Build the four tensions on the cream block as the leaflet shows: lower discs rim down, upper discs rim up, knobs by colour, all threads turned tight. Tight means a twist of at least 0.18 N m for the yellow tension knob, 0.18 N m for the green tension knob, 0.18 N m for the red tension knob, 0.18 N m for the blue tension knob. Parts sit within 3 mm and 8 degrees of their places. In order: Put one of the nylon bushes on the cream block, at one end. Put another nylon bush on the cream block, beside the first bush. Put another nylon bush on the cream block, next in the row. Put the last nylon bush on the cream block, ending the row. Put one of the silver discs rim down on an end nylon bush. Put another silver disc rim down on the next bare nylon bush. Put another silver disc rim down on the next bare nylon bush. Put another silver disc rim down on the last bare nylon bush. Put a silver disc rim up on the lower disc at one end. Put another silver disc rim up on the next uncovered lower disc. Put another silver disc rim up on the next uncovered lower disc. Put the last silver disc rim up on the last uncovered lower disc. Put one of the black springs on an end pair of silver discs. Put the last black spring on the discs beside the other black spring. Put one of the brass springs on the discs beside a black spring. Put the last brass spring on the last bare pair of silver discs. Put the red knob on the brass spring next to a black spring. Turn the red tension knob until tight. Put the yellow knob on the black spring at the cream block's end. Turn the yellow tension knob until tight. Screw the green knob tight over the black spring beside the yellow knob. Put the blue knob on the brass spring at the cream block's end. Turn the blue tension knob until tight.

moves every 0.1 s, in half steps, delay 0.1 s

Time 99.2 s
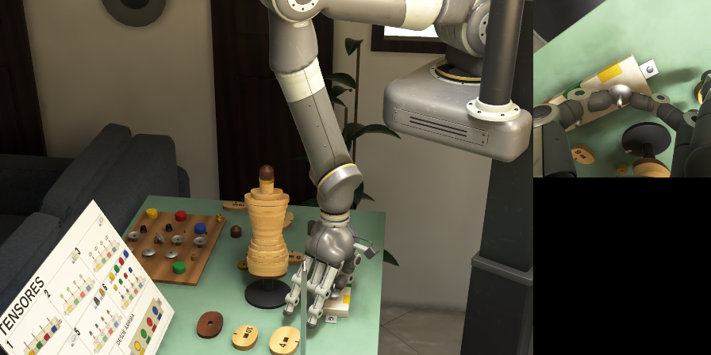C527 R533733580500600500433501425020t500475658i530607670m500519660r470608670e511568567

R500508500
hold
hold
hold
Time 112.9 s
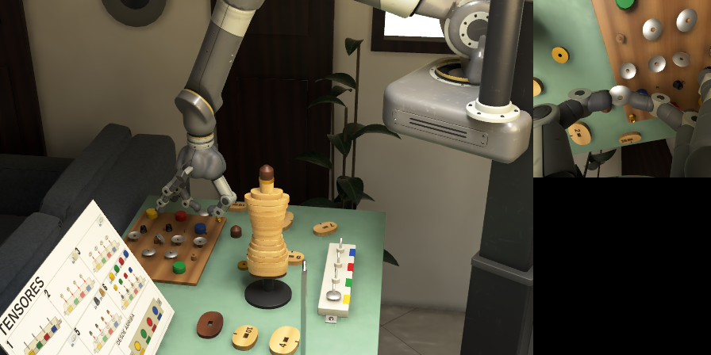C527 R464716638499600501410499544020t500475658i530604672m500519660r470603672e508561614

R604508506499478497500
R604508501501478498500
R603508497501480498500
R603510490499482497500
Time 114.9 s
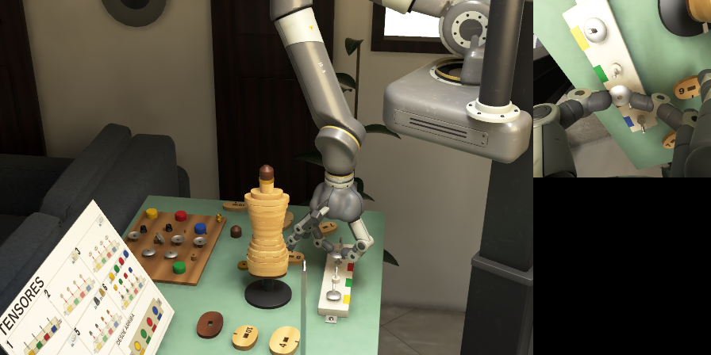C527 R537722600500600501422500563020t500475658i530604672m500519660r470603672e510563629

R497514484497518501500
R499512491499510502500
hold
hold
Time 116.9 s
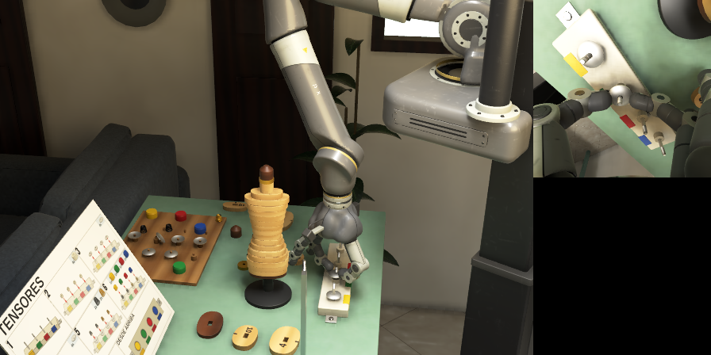C527 R536732596500600500432500573020t500475658i530604672m500519660r470603672e507574630

R500510500
R500510500
R500508500
hold
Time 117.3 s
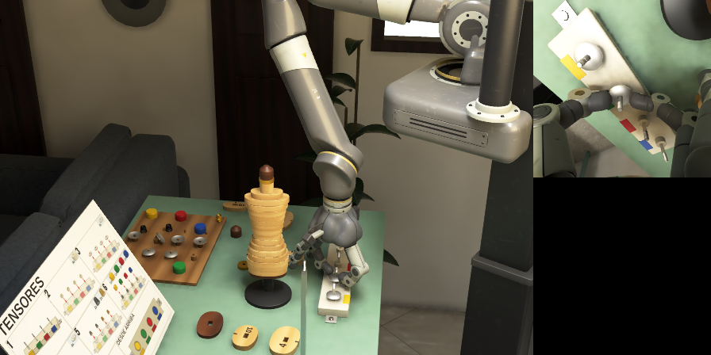C527 R536734596500600500432500573020t500475658i530604672m500519660r470603672e507577630

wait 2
Rt500502499m500497498
Rt500501500m500499500
Rt500499500m500501500
Rt500497500m500503500
Rt500496500m500504500
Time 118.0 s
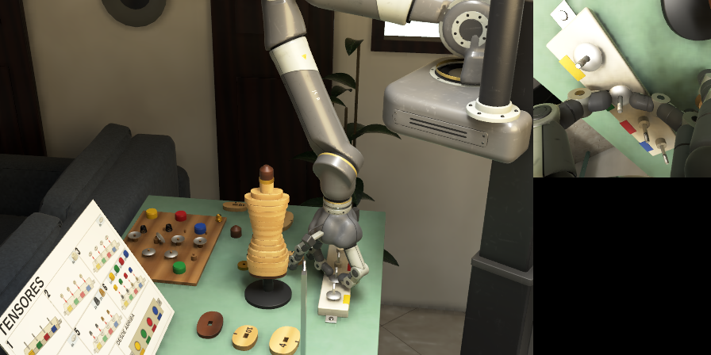C527 R536735596500600500432500573021t500475658i530604672m500519660r470603672e507578630

Rt500494500i500501499m500506500r500501499
Ri500511493m500507500r500511493
Rt500497500i500516489m500506500r500513492
Ri500516489r500513492
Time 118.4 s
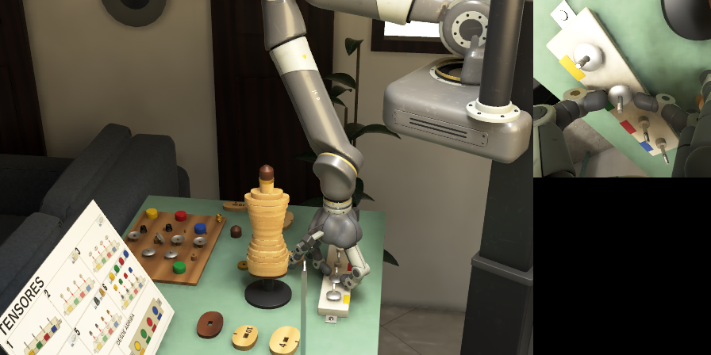C527 R536735596500600500432500573032t500470658i530609669m500526660r470608669e507578630

Ri500511491r500510493
Ri500507494r500509493
hold
hold
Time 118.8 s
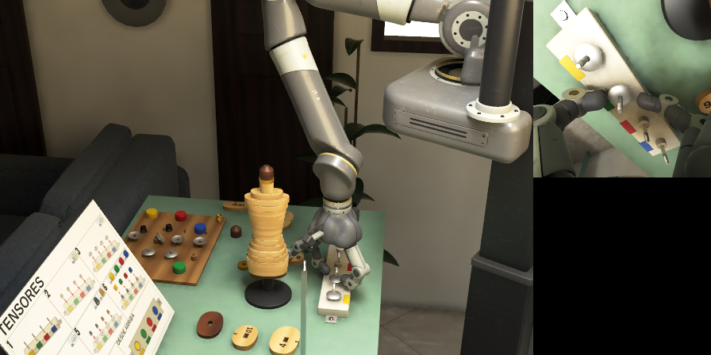C527 R536735596500600500432500573036t500469658i530623659m500528660r470622660e507578630

Rr500502498
Ri500501499
hold
R500496500
R500480500
R501464503
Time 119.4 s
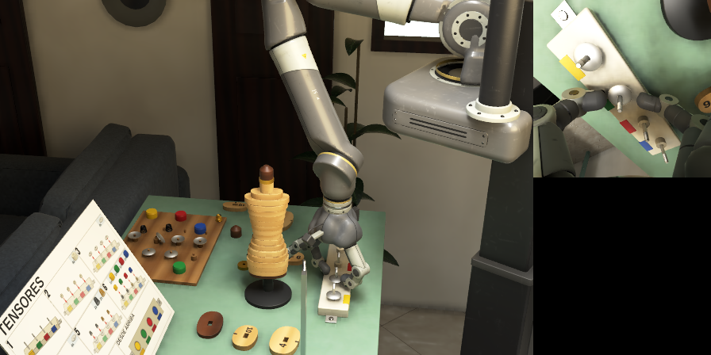C527 R536734596500600500432500573036t500469658i530625657m500528660r470624657e507577630

R501454504500496500500e513450505
R503454510500488500500e515446501
R501466520500480500500e512454496
R501480528500472500500e510468497
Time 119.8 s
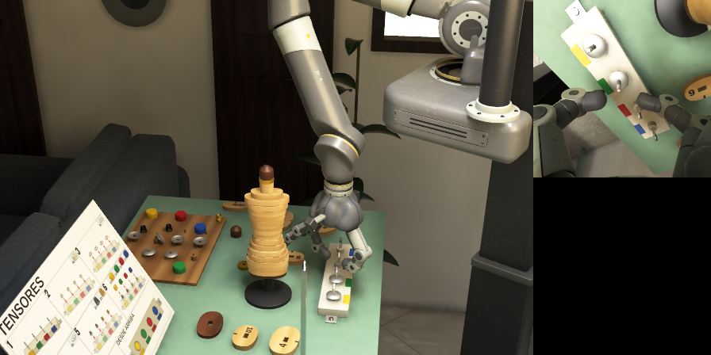C527 R537724597500600500428500569036t500469658i530625657m500528660r470625657e509567630

R502492535498466499500
R499500538500464500500
R497502539500464500500
R492504540500464500500
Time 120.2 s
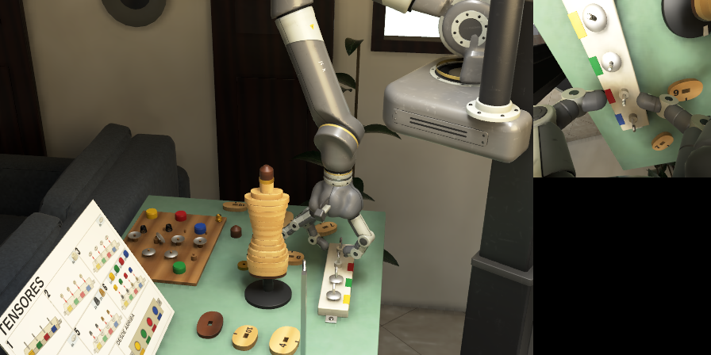C527 R537723605500600500412500548036t500469658i530625657m500528660r470625657e511562631

R487504542500464500500
R484504545501464498500
R474504548501464498500
R463504550500464500500
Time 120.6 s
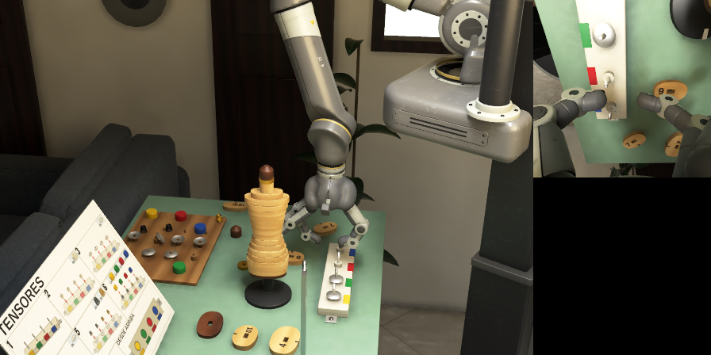C527 R533724615501600500402501521036t500469658i530625657m500528660r470625657e512560631

R448502556500464500500
R436500560500466500500
R420500556502468501500
R410500550502472501500
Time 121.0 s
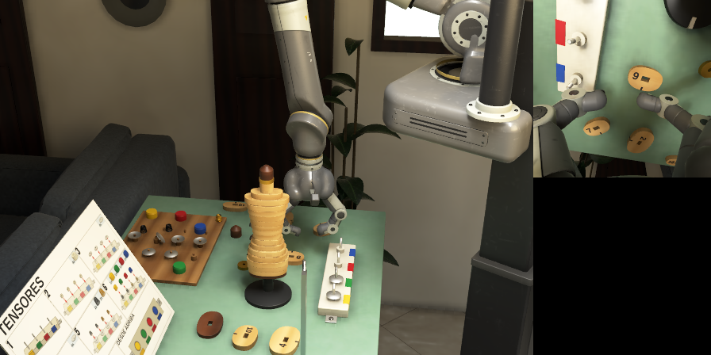C527 R521724627501600500400500493036t500469658i530625657m500529660r470625657e514557632

R402500541500476500500
R399502532500480500500
R396504522500484500500
R394504511500486500500
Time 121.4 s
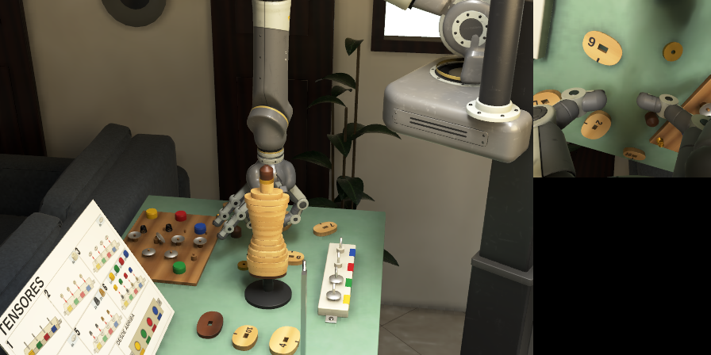C527 R499724636501600500403501475036t500469658i530625657m500529660r470625657e513557631

R394504504501490503500
R394504498501492503500
R394502494500494500500
R393502489500496500500
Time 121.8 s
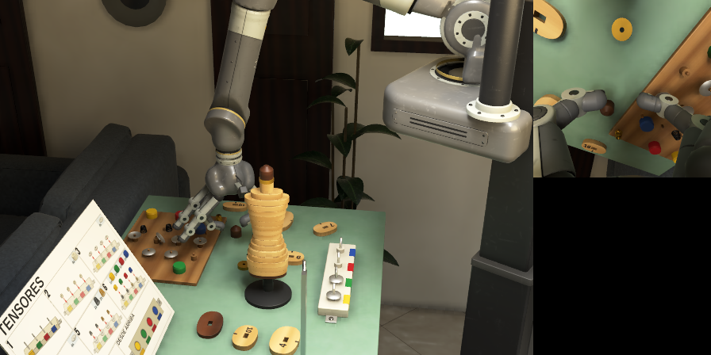C527 R475725636501600500405501468036t500469658i530625657m500529660r470625657e509563626

R395502485499498502500
R395502484
R395502484501498503500
R399504481
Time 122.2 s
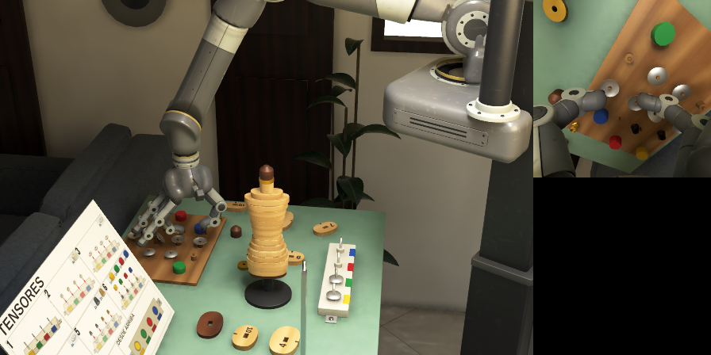C527 R452726633501600500406501466036t500469658i530625657m500529660r470625657e505573621

R403508480499498502500
R415510482
R438514488
R462516493
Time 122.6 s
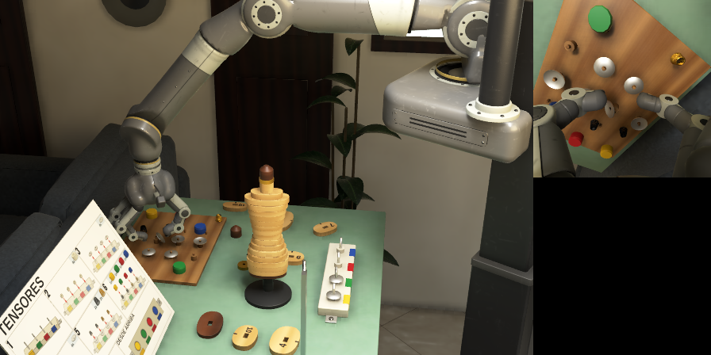C527 R432728629502600500406501465036t500469658i530625657m500529660r470625657e502590617

R482510496
hold
hold
hold
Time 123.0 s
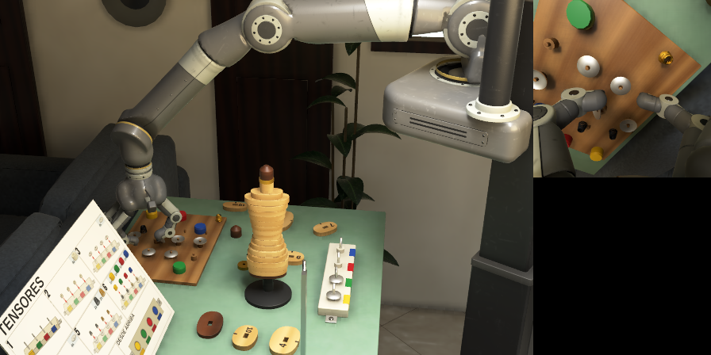C527 R428730628501600500406501465036t500469658i530625657m500529660r470625657e502597615

hold
R502516501
R501530503
R501536503501500503500
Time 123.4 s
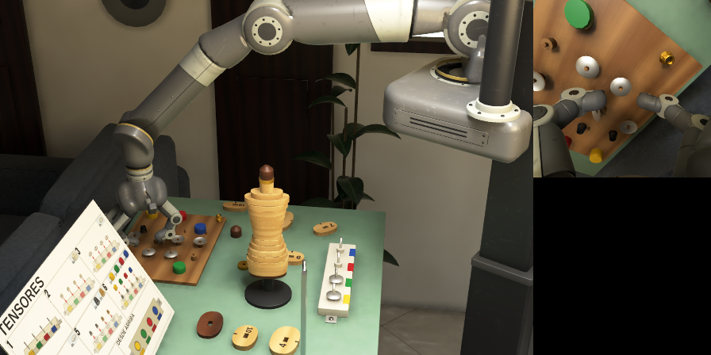C527 R429732628501600500406501465036t500469658i530625657m500529660r470625657e502598616

R500532500
R501518498
R502506501500500500500
hold
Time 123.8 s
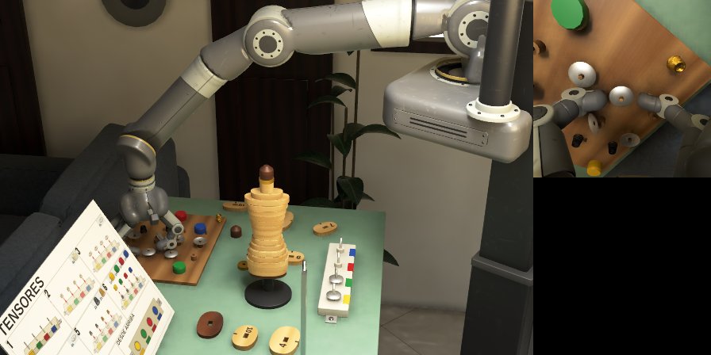C527 R428737628500600500406500465036t500469658i530625657m500529660r470625657e503604616

hold
Rt500504500m500496500
Rt500505500m500495500
Rt500505500m500495500
Rt500504500m500495500
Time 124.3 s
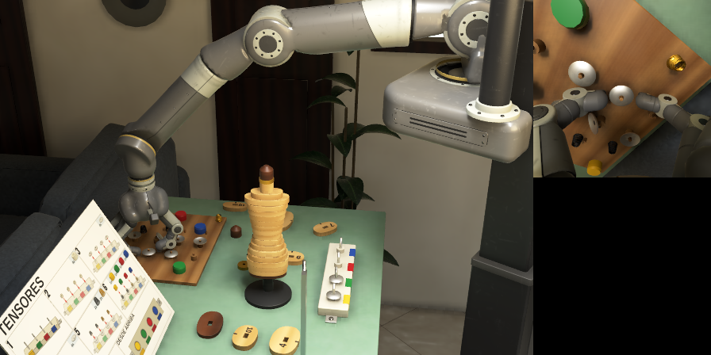C527 R428737628500600500406500465031t500471658i530625657m500526660r470625657e503604616

Rm500495500
Rt500503500m500495500
Rt500498500m500499500
Rt500500499i500498502m500497498r500498502
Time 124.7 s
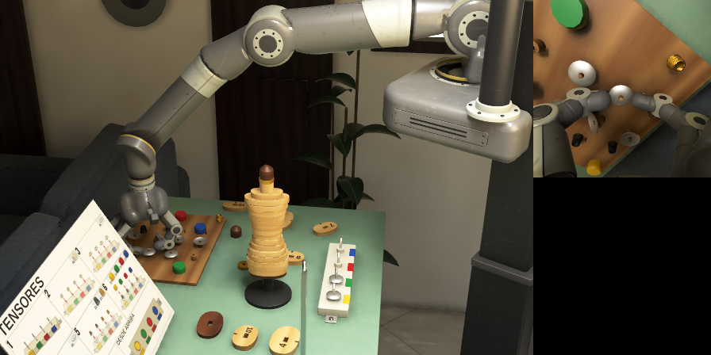C527 R428737628500600500406500465023t500474658i530625657m500521660r470625657e503604616

Rt500501499i500493506m500496498r500494505
Rm500496498r500493506
Rt500503499i500492506m500495499r500492506
Ri500492506r500492506
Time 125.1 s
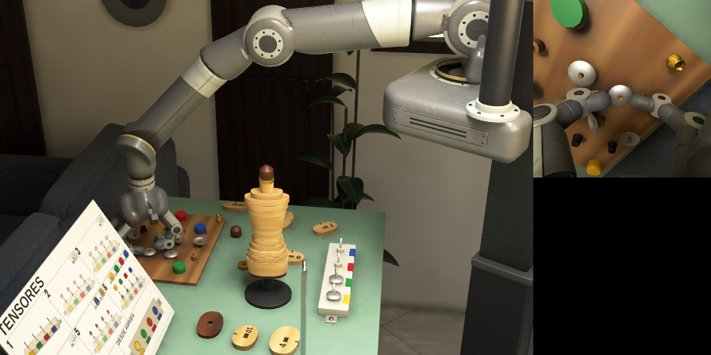C527 R428737628500600500406500465022t500474657i530620661m500520659r470620661e503604616

Ri500492506r500492506
R500500500i500492505m500495498r500492505
R500494500i500492505r500492505
R500484500i500494504r500493504
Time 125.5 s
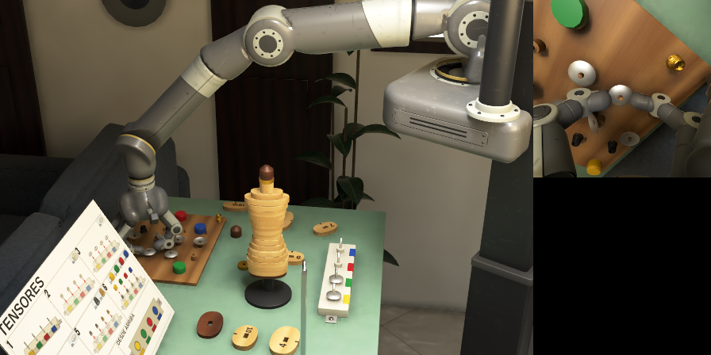C527 R428737628500600500406500465021t500475658i530611668m500519660r470611667e503604616

R502472501i500495503r500495503
R506466500
R526464503e496434499
R552466508e501420504
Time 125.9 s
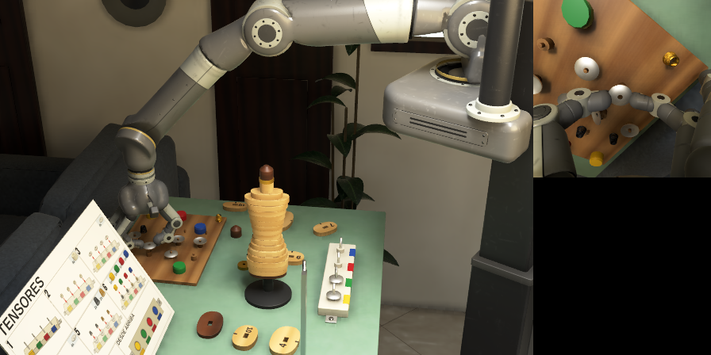C527 R429732628499600500406500465021t500475658i530604672m500519660r470604671e502597616

R576472514500502500500e508412513
R593482519e512418515
R600490517499502497500e514432520
R600494517499504497500
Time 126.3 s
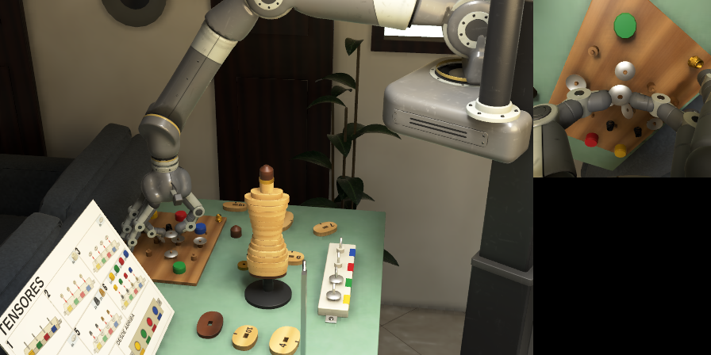C527 R444726631499600500406499466021t500475658i530603672m500519660r470604672e504578618

R600496517
R603498516501504498500
R602498513501504498500
R600498511499504497500
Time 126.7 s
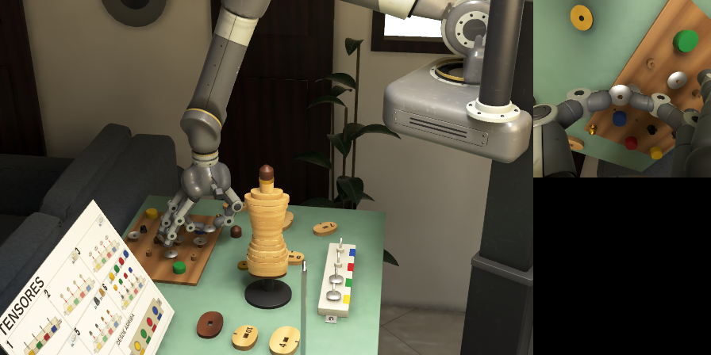C527 R467725635499600500405499468021t500475658i530603672m500519660r470604672e508566623

R602496507499506497500
R602496505501508498500
R601496498500512500500
R601498490500516500500
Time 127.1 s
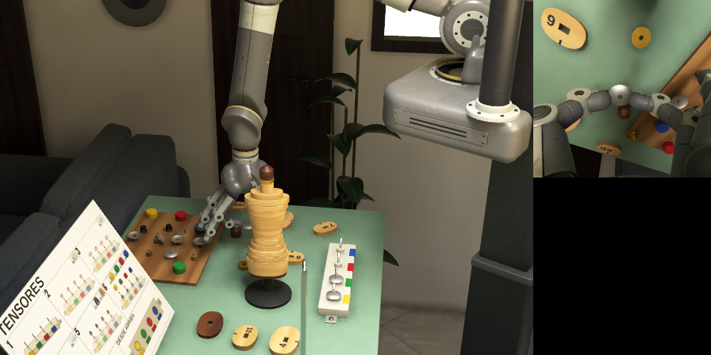C527 R490724637499600500404499473021t500475658i530603672m500519660r470604672e512559629

R599498480501518498500
R596496469499522497500
R592494457499528497500
R586494450501532498500
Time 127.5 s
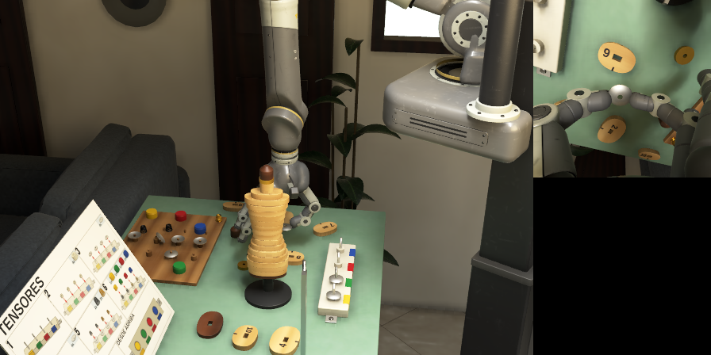C527 R512724632499600500401499487021t500475658i530603672m500519660r470604672e514556632

R580496444501532498500
R573498439500532500500
R564500440498532499500e496522511
R553504447498528499500
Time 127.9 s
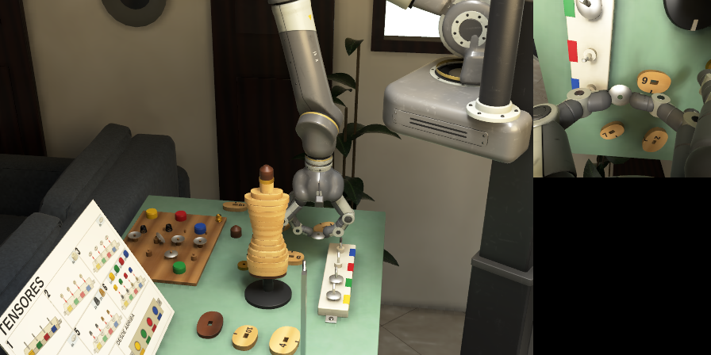C527 R529723620500600501401499512021t500475658i530603672m500519660r470604672e513557631

R537512462500520500500
R521516476500514500500
R511512487
hold
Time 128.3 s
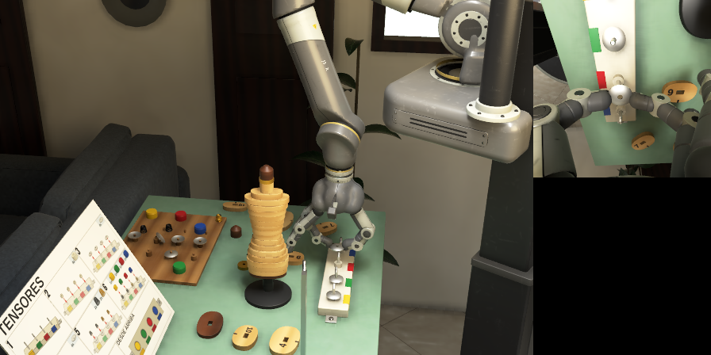C527 R538725611500600500404499529021t500475658i530603672m500519660r470604672e512563633

hold
hold
R499500502
hold
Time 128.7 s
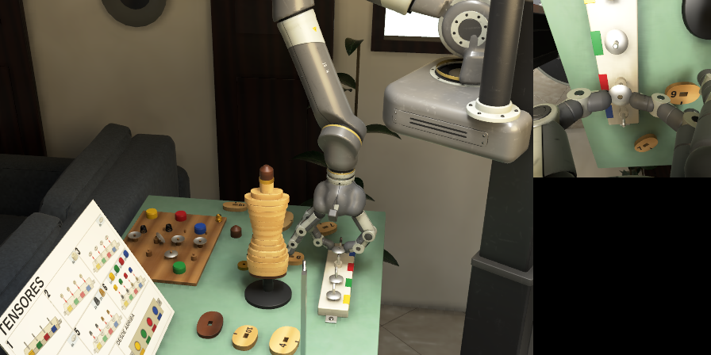C527 R539725611500600500404500529021t500475658i530603672m500519660r470604672e511564633

R499504502
R499508502
R500510500
R500510500
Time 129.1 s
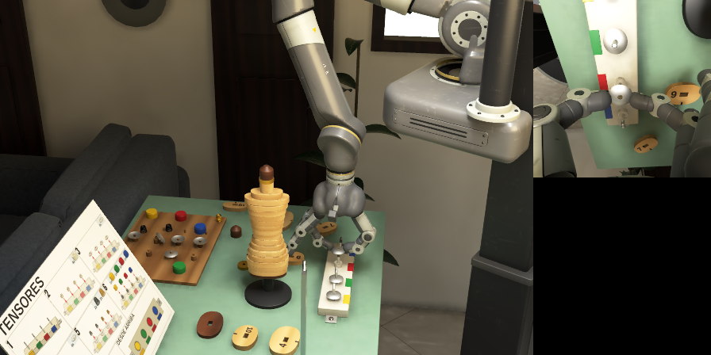C527 R538726611500600500404500529021t500475658i530603672m500519660r470604672e511565634

R500510500
R500510500
R500510500
R500510500
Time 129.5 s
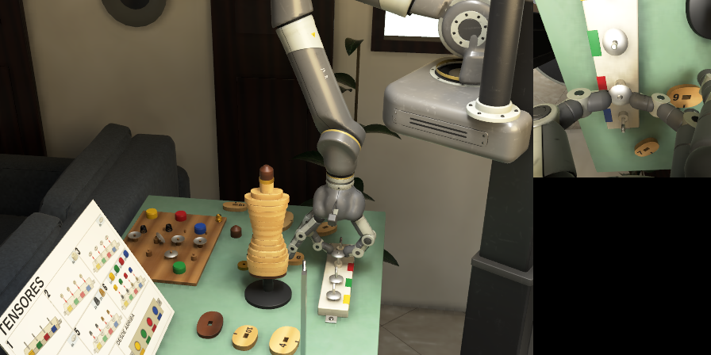C527 R539729611500600500404500529021t500475658i530603672m500519660r470604672e510568634

R500508500
R500508500
R500510500
R500510500
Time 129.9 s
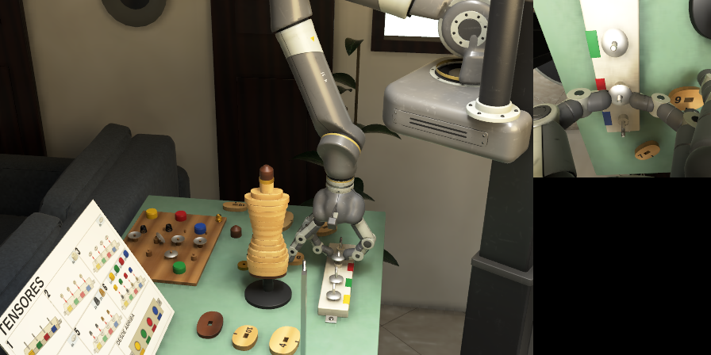C527 R539731611500600500404500529021t500475658i530603672m500519660r470604672e510570634

R500500500
hold
R500500500
hold
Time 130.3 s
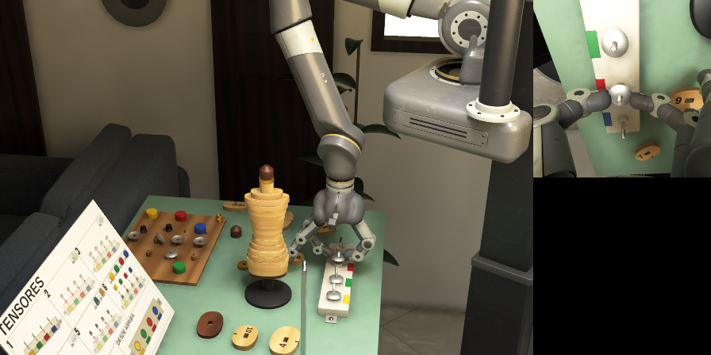C527 R539731611500600500404500529021t500474657i530603672m500519659r470604672e510570634

hold
hold
R501502503
R501504504
R501504504
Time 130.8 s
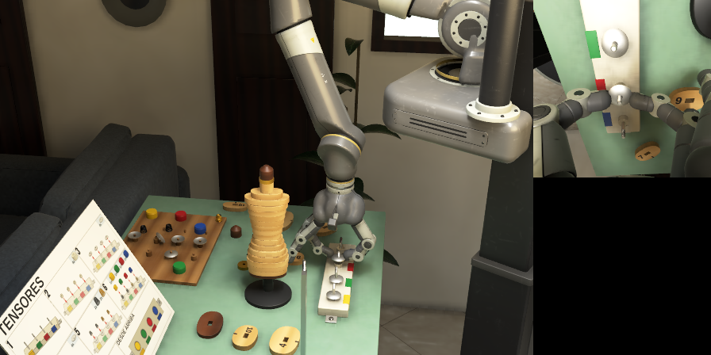C527 R539731611500600500404500529021t500474657i530603672m500519659r470604672e510570634

R501502504
R501502503
R500502500
R499502496
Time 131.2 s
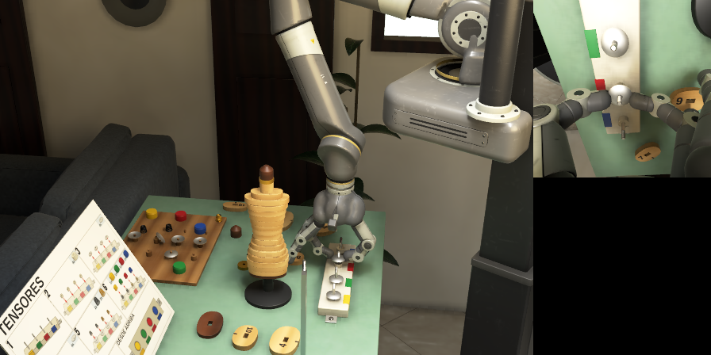C527 R539732611500600500404500529021t500474658i530603672m500519659r470604672e510571635

R498500493
hold
R498500495
R499500497
R500500500
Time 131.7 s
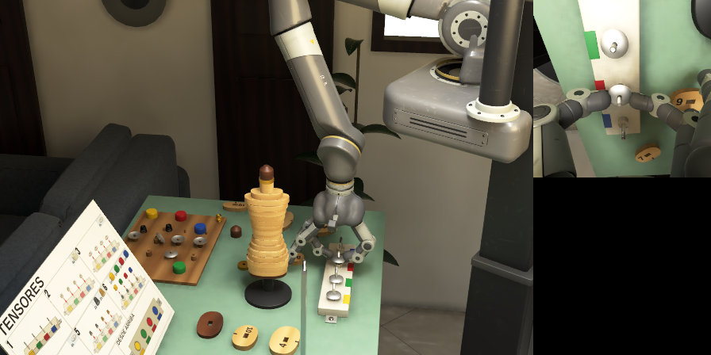C527 R538732611500600500404500529021t500474658i530603672m500519659r470604672e509571634

hold
hold
R500502500
R500506500
R500508500
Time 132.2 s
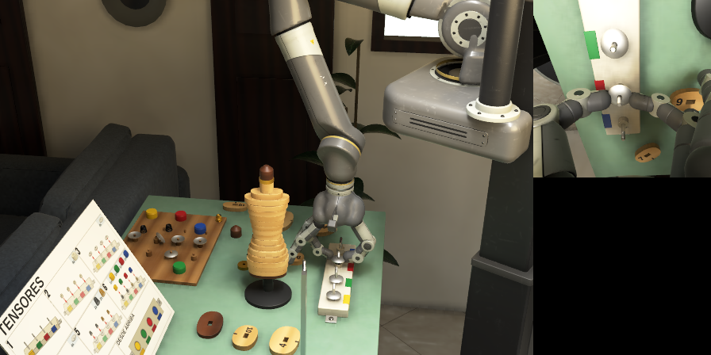C527 R538732611500600500404500529021t500474658i530603672m500519659r470604672e510571634

R500508500
R500508500
R500508500
hold
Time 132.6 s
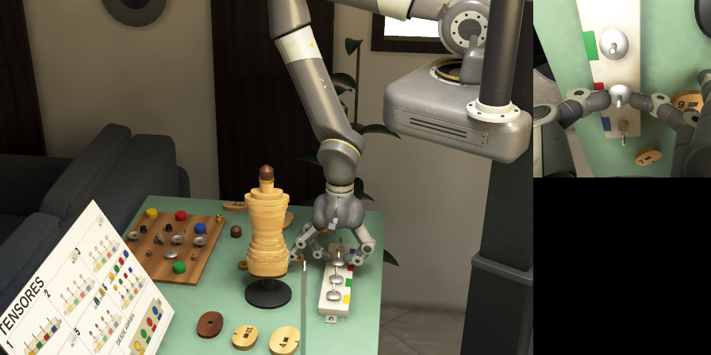C527 R538734611500600500404500529021t500474658i530603672m500519659r470604672e509573635

R500502500
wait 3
Rt500501500m500498499
Rt500499500m500499500
Rt500498500m500502500
Rt500497500m500503500
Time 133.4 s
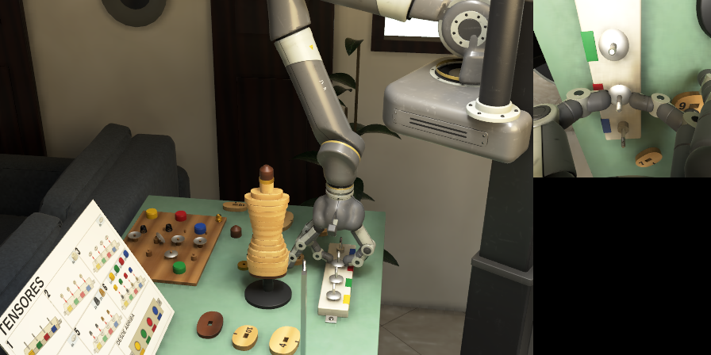C527 R538735611500600500404500529021t500474658i530603672m500519659r470604672e509574635

Rt500496500m500505500
Rt500495500i500506496m500508500r500506497
Rt500497500i500513491r500513492
Ri500516489r500515490
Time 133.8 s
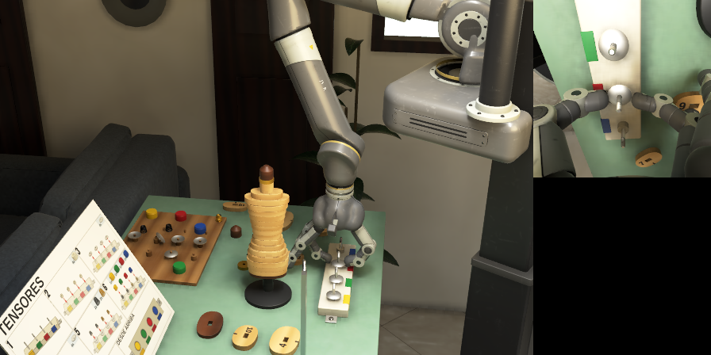C527 R538735611500600500404500529029t500471658i530604672m500523660r470605671e509574635

Ri500515490m500503500r500513490
Ri500510493r500509492
Ri500506496r500506495
Ri500502498r500504497
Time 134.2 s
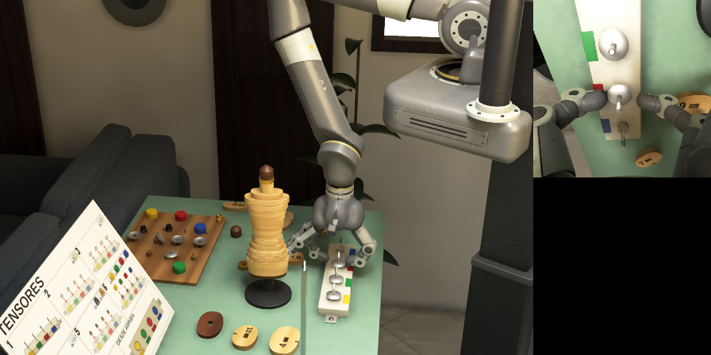C527 R538735611500600500404500529036t500469658i530622659m500528660r470620660e509574635

hold
Ri500502498
R502490501
R502470501
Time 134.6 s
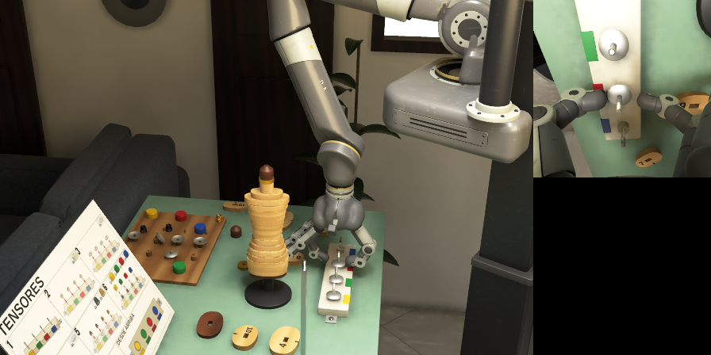C527 R538735611500600500404500529036t500469658i530621660m500529660r470625657e509574635

R494456504500498500500
R488450510500492500500
R473460522500482500500
R450480537500468500500
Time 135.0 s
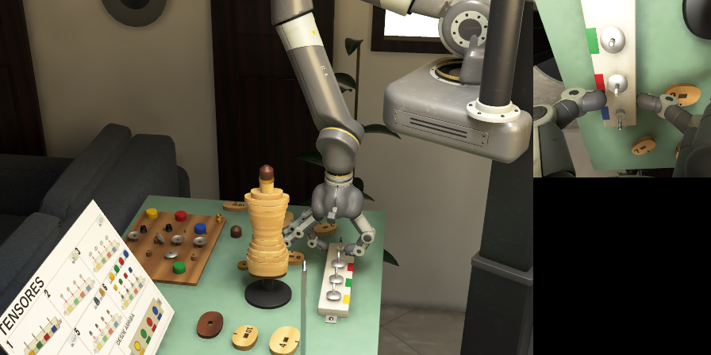C527 R537726612500600500404500526036t500469658i530623659m500529660r470625657e511564633

R432498548499456497500
R423508553501450498500
R420512550500446500500
R422514544500446500500
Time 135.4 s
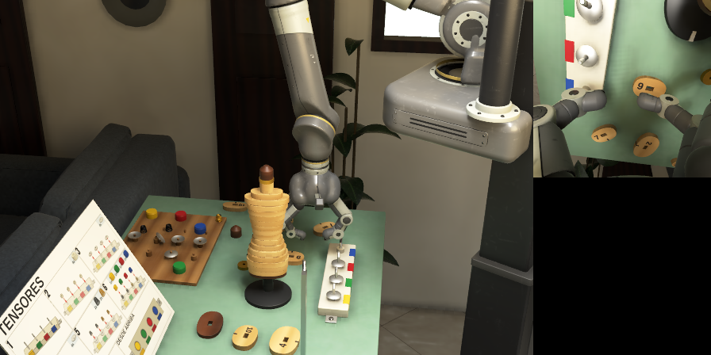C527 R524724622500600500400500495036t500469658i530623659m500529660r470625657e513557629

R423512536500446500500
R425508526500446500500
R427506520502446501500
R429504515501446503500
